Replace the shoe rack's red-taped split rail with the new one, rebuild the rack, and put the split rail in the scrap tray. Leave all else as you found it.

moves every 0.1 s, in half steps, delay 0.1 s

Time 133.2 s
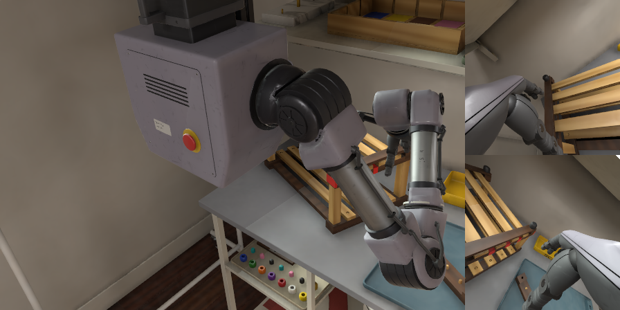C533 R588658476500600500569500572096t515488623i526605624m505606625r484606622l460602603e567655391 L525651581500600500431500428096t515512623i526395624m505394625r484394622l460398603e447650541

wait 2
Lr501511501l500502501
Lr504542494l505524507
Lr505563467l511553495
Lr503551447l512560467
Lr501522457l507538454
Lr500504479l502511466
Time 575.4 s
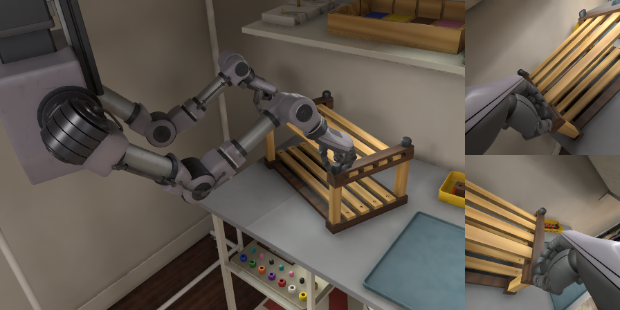C533 R552673497499600501600501501021t514530624i522564625m505566626r488541558l473538553e458656469 L511673587500600501401500485021t515471624i522436625m505434625r488459558l473462553e426656541

R501500502498600500500r500501499l500501498 L498500501498602500500m500508497r500499498l500499499
R500500500498582500500t502512496i500494498m500492497l500501499 L498500501498582500500t501487497i500506499m500506498r500499499
R500500498498552501500t501504499i500498499m500497499l500500501 L500498502498552500500t500496499i500502499m500502499
R500500500498522501500t499500500i500501500m500501500r500499501l500499501 L500500500498522501500t500501500i500499500m500499500r500501501l500501501
Rt499500500
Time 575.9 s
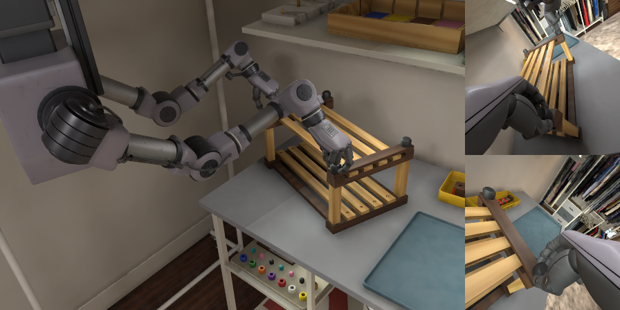C533 R553673497500600500576500435022t515528624i522565625m505566626r488542556l473539552e463645478 L510673587501600501416500554022t516472624i522435625m505434625r488458556l472461552e428648559

R498500500500496500500t499500500i500501500m500501500 L500500500500496500500i500499500m500499500
R498500500502464500500t500499500i500501500m500501500 L500500500500466500500t500501500i500499500m500499500
R498500500502430500500t500497500i500503500m500503500 L500500498500430500500t500503500i500497500m500497500
R497502497500406500500t500496500i500504500m500504500 L501502496498406500500t500503500i500497500
R499500498500394500500i500503500m500503500 L502500499500394500500
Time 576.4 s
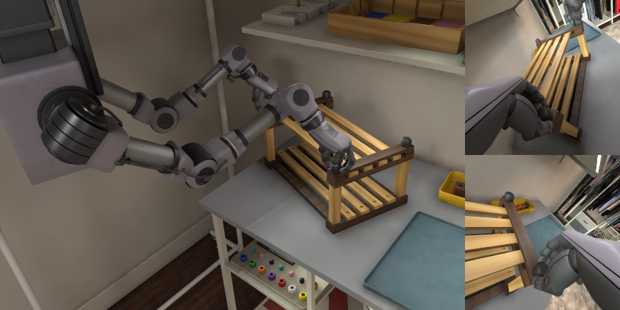C533 R552673497499600501593501463028t514526624i522568625m505569626r488541557l473538553e460649476 L510673587500600500403500523028t516474624i522432625m505431625r488459557l473462553e426652555

R499498498500390498500r500500503l500500502 L502500499500388500500r500500503l500500502
R500498498500384498500t501499500r500499505l500499504 L502500499500384498500t500501500r500501506l500501504
R499500498500386500500i500501500m500499499r500499506l500499505 L502500499502386500500i500499500m500499500l500501505
R500498500502384500500r500499505l500500504 L504498501502386500500r500501505l500500504
R500498498502386500500r500500504l500500503 L504498499502388500500r500500503l500500503
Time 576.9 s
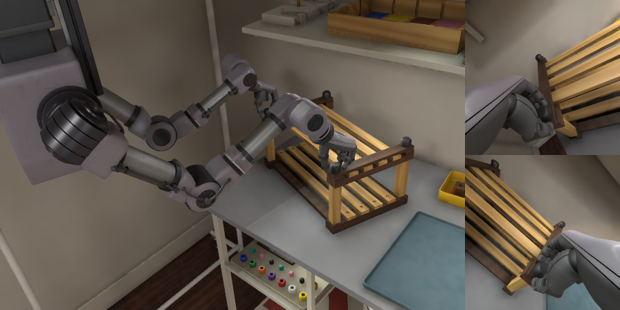C533 R552673497500600499580501561032t515523624i523570625m505571625r489540563l473537557e462657462 L511673587500600499430500429032t516476624i523430625m505429625r489460563l473463557e428656533

R500500498502390500500t500501500i500499500m500499500 L502500500502388500500t499499500m500502500r500500503
R500498498501402502500t500505500i500496500m500495500 L504498501502400500500t499496500i500504500m500505500
R500498498501416502500t500508500i499492500m500492500 L503498503502416500500i499508500m500505500
R500498498501450502500t500504500i499494500m500496500 L500498502501450502500t500496500i499509500m500505500
Rt500499500m500501500 L498500501t500499500i500504500m500500499
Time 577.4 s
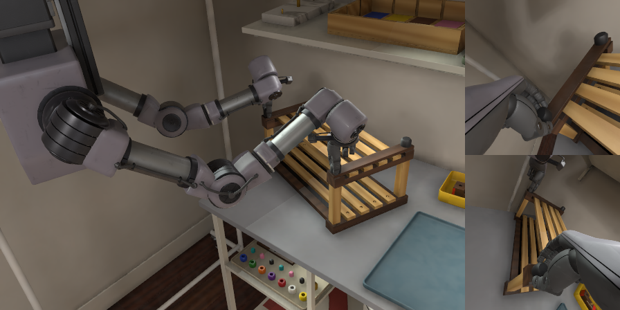C533 R552673496501600500504500600024t515527625i522566625m505566625r489540566l473537559e479647452 L512673587501600501510501400025t515474624i522434625m505433625r489460566l473463559e439643531

Rt500506498i500499499m500497498 Lt501496499i500500499m500502499
R498500500500500500500t501513497i500496499m500493498r500500497l500500498 Lt501488497i500502498m500504498r500500498l500499498
Rt501514497m500493498 Lt502482495i500507498m500508498r500500497l500500497
R500500500500506500500t501512497i500495499m500493498r500500497l500500497 L500500500500506500500t501482495i499508498m500508497
R502500500500534500500i500494498m500492497r500500497 L500500500498534500500t501484495i499509498m500509497r500500497l500500498
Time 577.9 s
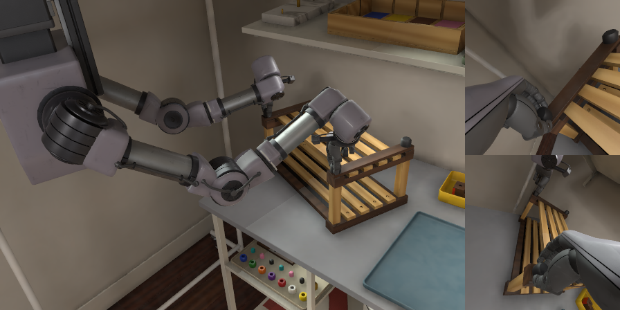C533 R552673496500600500501500600022t515529624i522566625m505567625r489540563l473537557e480645452 L511673587500600501512501401022t515471624i522435625m505434625r489460564l473462557e440641532

R500500502500564500500l500500498 L499500498498564500500t501483495r500500497l500500498
R500500502500590500500r500500497l500500498 L496500499500590500500l500500498
R500500502500604500500t501513497r500501497l500500498 L498500500502604500500r500500497l500500498
R500500502500612500500t502515496m500491497l500501498 L498500500502612499500
R500500502500616500500t502516495i500493498m500490496r500501497l500501498 L498500500500616500500r500499497l500499498
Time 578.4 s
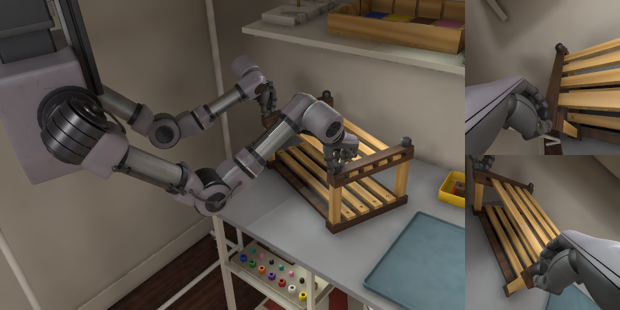C533 R552673497500600501566500575022t515529624i522565625m505567625r488541559l473538554e469655455 L511673587500600500445500417021t515471624i522435625m505434625r489460560l473462554e432652530

R501500502498616500500t502517495m500489496r500501498l500501498 L498500500500616500500
R501500502498614500500l500501498 L498500500500614500500
R501500502498612500500r500501499 L498500501500614500500r500499498l500499498
R501500502498610501500 L498500501498610500500
R502500500498600501500 L498500501498600500500
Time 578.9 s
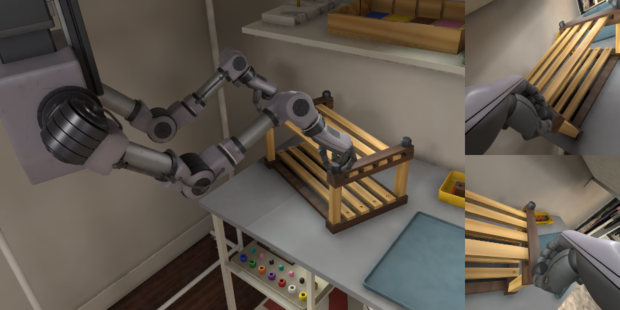C533 R552673497500600501598501480021t515529624i522565625m505567625r488542556l472539551e458654472 L510673587500600502400500507021t515471624i522436625m505435625r488459557l473461552e426655546

R500500500498584500500t501512497i500494499m500492498l500501500 L500500502498584500500t501487497i500506499m500506498r500499500l500499500
R500500498498552500500t500504499i500498500m500497499 L500500500498552500500t500496499i500502499m500502499r500500501l500500501
R500500500498522501500t500499500i500501500m500501500l500499500 L500500500498524500500t500501500i500499500m500499500
R498500500500506502500l500499500
R498500500500496500500i500501500m500501500 L500500500498496500500i500499500m500499500
